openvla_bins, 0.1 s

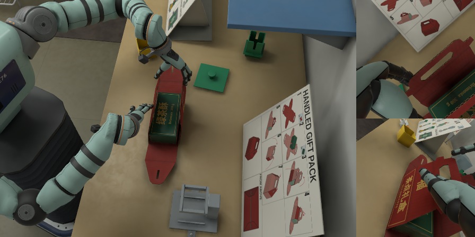R -127 35 1106, 2 51 86, 40 -79 46, 25, tips 47 87 62, 23 121 81, 4 129 85. L -21 -125 1126, -19 58 79, -98 -18 -11, 81, tips 12 8 104, 18 -86 105, 4 -88 105. Base. Camera 1090, -2 -51 -86

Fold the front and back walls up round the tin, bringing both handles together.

128 128 128 128 128 128 78 128 128 128 128 128 128 128 128 128 125 130 131 123 134 123 255 128 128 128 128 128 128 128 128 128 128 128 128
